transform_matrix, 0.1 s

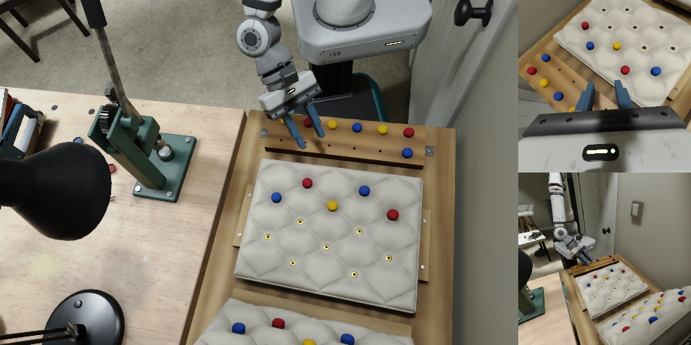R 492 -150 67, 63 30 -72, 44 -90 0, 34. Camera 888 -179 738, -44 -11 -89, 9 98 -16
matrix: 0.648 0.435 0.626 0.492 0.311 -0.900 0.304 -0.150 0.696 -0.002 -0.719 0.067; gripper: 0.034

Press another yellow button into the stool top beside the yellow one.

matrix: 0.649 0.481 0.589 0.456 0.348 -0.876 0.333 -0.116 0.676 -0.011 -0.736 0.060
